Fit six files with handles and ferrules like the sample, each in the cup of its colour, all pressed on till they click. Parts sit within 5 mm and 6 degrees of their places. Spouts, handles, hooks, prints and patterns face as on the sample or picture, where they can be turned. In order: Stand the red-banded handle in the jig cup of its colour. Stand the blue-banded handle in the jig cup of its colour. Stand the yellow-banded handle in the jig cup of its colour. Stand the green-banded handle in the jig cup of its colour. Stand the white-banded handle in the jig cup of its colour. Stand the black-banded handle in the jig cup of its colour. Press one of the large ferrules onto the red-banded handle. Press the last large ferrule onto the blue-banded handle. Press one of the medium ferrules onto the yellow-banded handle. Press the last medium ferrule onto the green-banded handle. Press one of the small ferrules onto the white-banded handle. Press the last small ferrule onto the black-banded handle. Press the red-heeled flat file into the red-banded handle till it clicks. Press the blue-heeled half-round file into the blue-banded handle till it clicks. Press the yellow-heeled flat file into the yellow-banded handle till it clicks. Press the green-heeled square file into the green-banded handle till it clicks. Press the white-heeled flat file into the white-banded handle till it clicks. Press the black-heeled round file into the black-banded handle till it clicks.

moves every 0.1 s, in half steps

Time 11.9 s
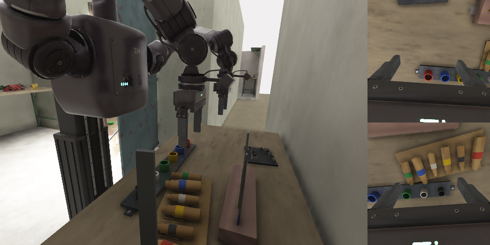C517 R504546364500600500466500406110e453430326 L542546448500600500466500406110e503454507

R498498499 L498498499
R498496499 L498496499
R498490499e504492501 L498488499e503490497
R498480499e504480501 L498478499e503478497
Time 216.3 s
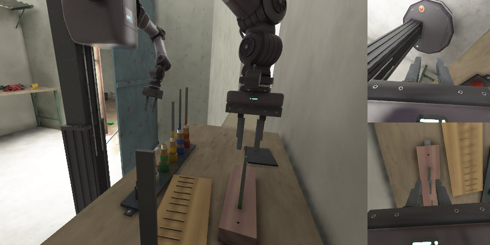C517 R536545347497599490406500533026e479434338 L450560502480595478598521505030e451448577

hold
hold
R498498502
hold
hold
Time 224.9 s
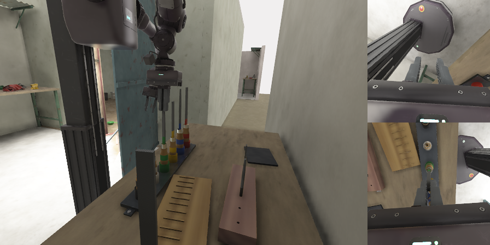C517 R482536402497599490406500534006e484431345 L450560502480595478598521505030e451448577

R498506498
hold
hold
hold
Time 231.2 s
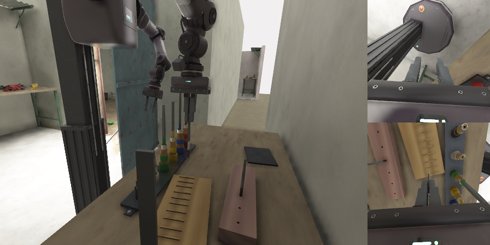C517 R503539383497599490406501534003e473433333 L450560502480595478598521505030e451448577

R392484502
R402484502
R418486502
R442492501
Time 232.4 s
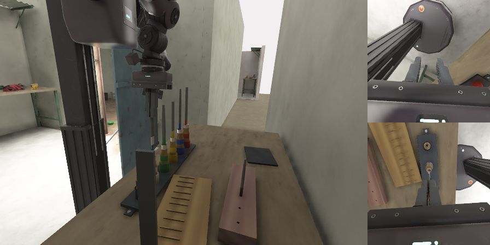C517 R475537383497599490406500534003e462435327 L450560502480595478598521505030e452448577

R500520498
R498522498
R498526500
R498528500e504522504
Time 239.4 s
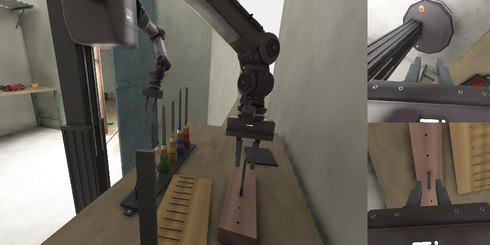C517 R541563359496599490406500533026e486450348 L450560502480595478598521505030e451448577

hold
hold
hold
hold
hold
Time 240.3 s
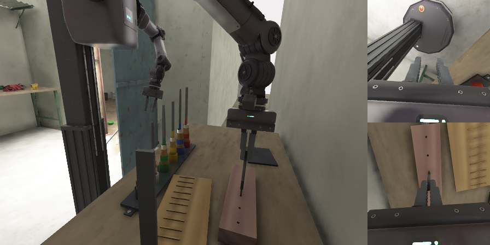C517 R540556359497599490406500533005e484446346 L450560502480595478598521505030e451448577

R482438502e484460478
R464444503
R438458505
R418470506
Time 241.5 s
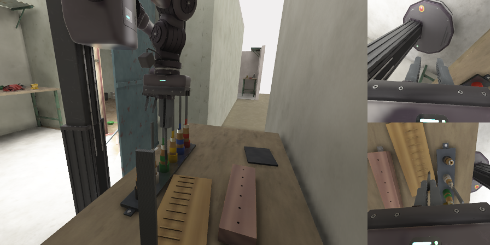C517 R488538363497599490406500533005e446437320 L450560502480595478598521505030e451448577

R404484508
R420488508
R444492505
R468494503
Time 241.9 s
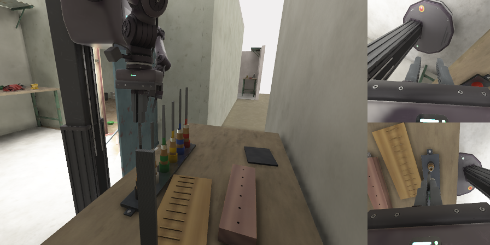C517 R470535365497599490406500533005e431438318 L449560502480595478598521505030e451448577

R486496502
hold
hold
hold
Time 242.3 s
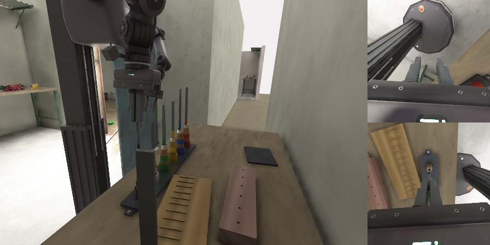C517 R469535365496599490406500533005e430438318 L450560502480595478598521505030e451448577

R496508502
R496518502
R498520500
R500520500
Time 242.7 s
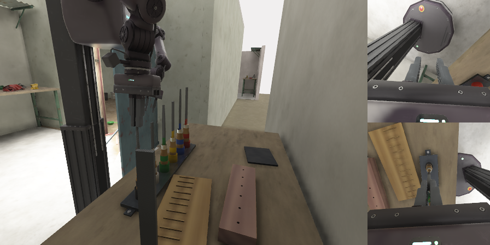C517 R468539365496599490406500533005e431438318 L450560502480595478598521505030e451448577

R498522500
R498526502
R498528502
R498530500
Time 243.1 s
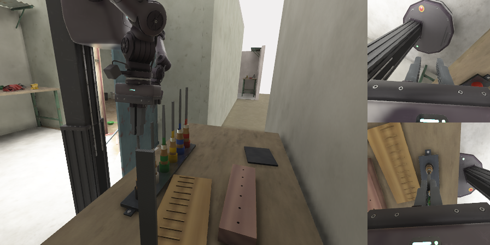C517 R469545365496599490406500533005e435439318 L450560502480595478598521505030e451448577

R498528500
R498524500
R498524500
R498528498
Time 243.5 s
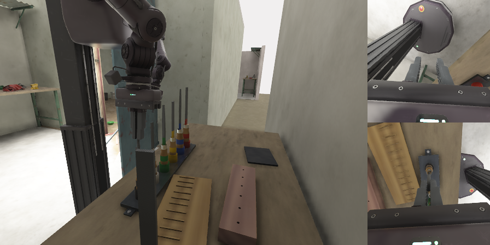C517 R469547365497599489406500533006e437440318 L449560503480595478598521505030e451448577

R498526496
R496518496
R496502496
R496484496
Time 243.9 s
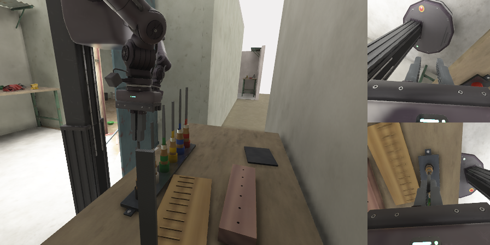C517 R469548365496599490406500533005e437440318 L450560502480595478598521505030e451448577

R496470498
R496468502
R496480502
hold
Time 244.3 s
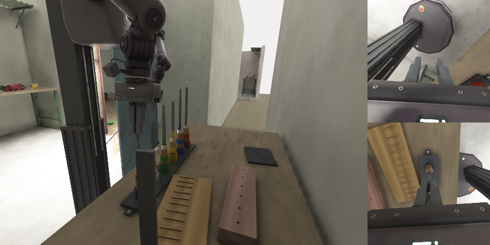C517 R468543365497599490406500533005e433439318 L450560502480595478598521505030e451448577

hold
hold
R498506500
R498514500
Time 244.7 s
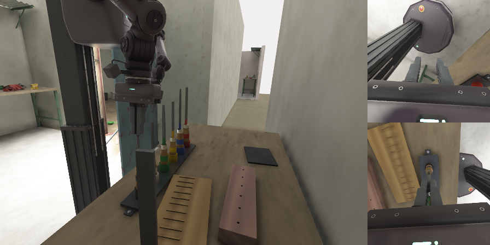C517 R468544365496599490406500533005e434439318 L450560502480595478598521505030e451448577

R498518500
R498518500
R498516500
R498514500500500500521
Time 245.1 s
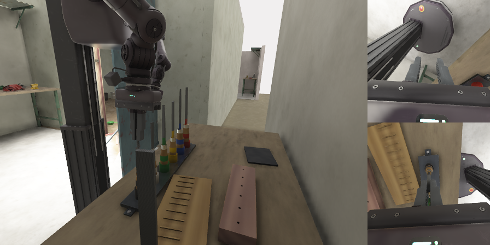C517 R468548365496599490406500533005e436440318 L450560502480595478598521505030e451448577

hold
hold
hold
hold
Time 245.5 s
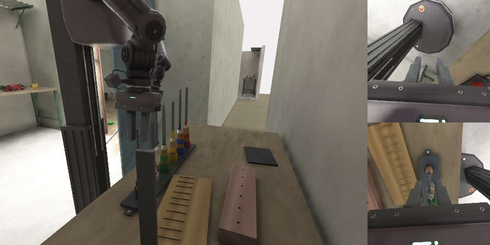C517 R469548365496599490406500533026e436440318 L450560502480595478598521505030e451448577

hold
R498496502
R498486502
R498472500
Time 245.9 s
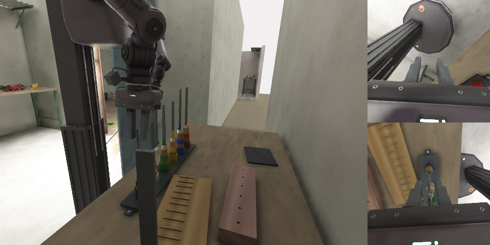C517 R468546365496599490406500533026e436440318 L450560502480595478598521505030e451448577

R500452500
R504436498
R518430492
R532432487
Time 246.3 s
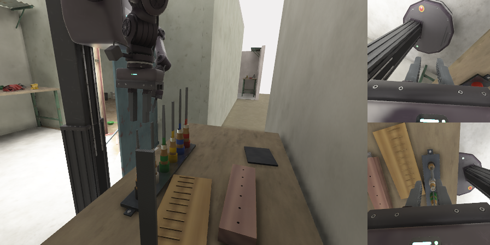C517 R472533364497599490406500533026e431438318 L449560502480595478598521505030e451448577

R546440483
R552450481
R542466485e526482503 Le504500500
R526480491e522482504
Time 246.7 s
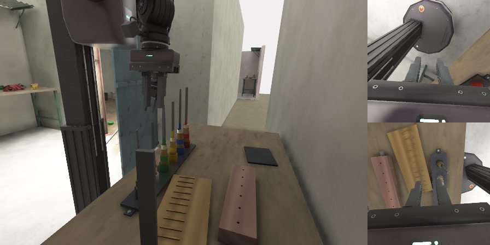C517 R481524360496599490406500533026e434436318 L450560502480595478598521505030e452448577

R514488494e514488502
Re504496500
hold
hold
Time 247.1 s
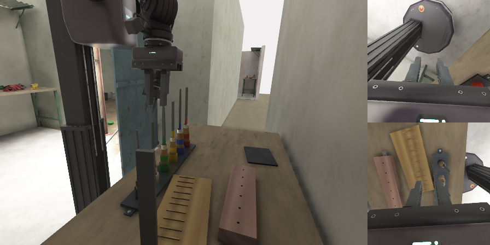C517 R482523360496599490406500533026e435435318 L450560502480595478598521505030e452448577

hold
hold
R500498502
R500498502
hold
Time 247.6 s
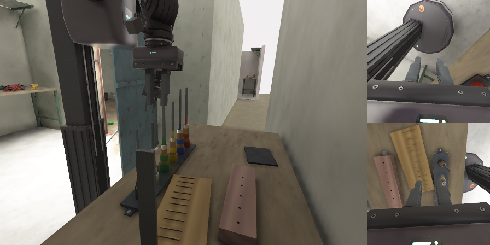C517 R483523360496599490406500533026e435434318 L450560502480595478598521505030e452448577

hold
hold
hold
hold
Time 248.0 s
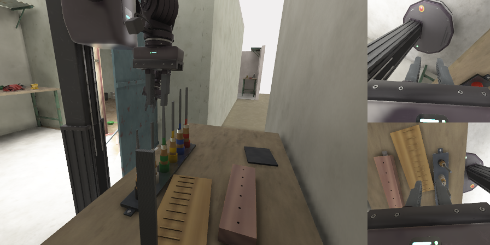C517 R483523360496599490406500533026e435434318 L450560502480595478598521505030e452448577

hold
hold
hold
hold
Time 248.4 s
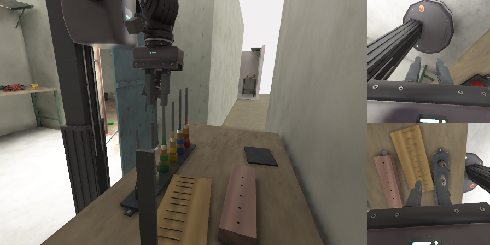C517 R483523360496599490406500533026e435434318 L450560502480595478598521505030e452448577

done
